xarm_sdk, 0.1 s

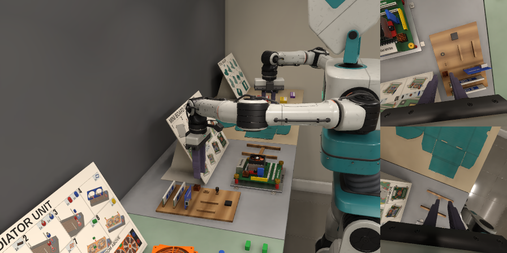R 370 -310 168, 0 0 -100, -97 -23 0, 26. L 557 166 81, 0 0 -100, 8 100 0, 38. Base. Camera 190 1304 722, 31 -88 -36, -95 -32 -3
right.set_servo_cartesian([369.7, -310.0, 168.1, 180.0, 0.0, -76.8])
right.set_gripper_position(175)
left.set_servo_cartesian([556.7, 166.1, 81.3, 180.0, -0.3, 175.4])
left.set_gripper_position(250)
base.move(0.0, 0.0, 0.0)

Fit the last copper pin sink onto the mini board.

right.set_servo_cartesian([369.8, -310.2, 168.1, 180.0, 0.0, -76.8])
right.set_gripper_position(173)
left.set_servo_cartesian([565.2, 171.2, 71.3, 180.2, 0.1, 177.6])
base.move(0.2, 0.0, 0.0)
